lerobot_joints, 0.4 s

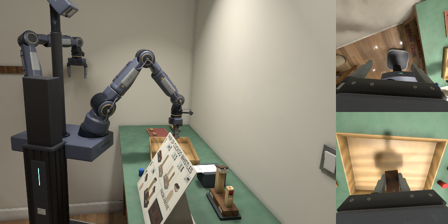R joints 39 26 -21 97 -3 41 9, 300 -561 127, 0 -1 -100, -89 -45 0, 33. L joints -21 13 3 85 -19 90 25, 418 158 426, 0 0 -100, 0 -100 0, 110. Torso joints 581. Base. Camera -1268 -852 671, 95 21 -24, 23 -97 4
{"right_j1.pos": 38.6, "right_j2.pos": 26.2, "right_j3.pos": -21.1, "right_j4.pos": 97.2, "right_j5.pos": -2.7, "right_j6.pos": 40.9, "right_j7.pos": 8.9, "right_grip.pos": 30, "left_j1.pos": -20.9, "left_j2.pos": 13.0, "left_j3.pos": 2.9, "left_j4.pos": 85.3, "left_j5.pos": -18.9, "left_j6.pos": 90.1, "left_j7.pos": 25.1, "left_grip.pos": 100, "t1.pos": 581.0, "forward.pos": 0.0, "left.pos": 0.0, "turn_left.pos": 0.0}

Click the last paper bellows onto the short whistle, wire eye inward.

{"right_j1.pos": 38.5, "right_j2.pos": 26.3, "right_j3.pos": -21.1, "right_j4.pos": 97.1, "right_j5.pos": -2.8, "right_j6.pos": 41.0, "right_j7.pos": 9.1, "right_grip.pos": 21, "left_j1.pos": -20.7, "left_j2.pos": 13.3, "left_j3.pos": 2.8, "left_j4.pos": 85.0, "left_j5.pos": -18.9, "left_j6.pos": 90.0, "left_j7.pos": 24.9, "left_grip.pos": 100, "t1.pos": 581.0, "forward.pos": -89.6, "left.pos": -41.2, "turn_left.pos": 0.1}
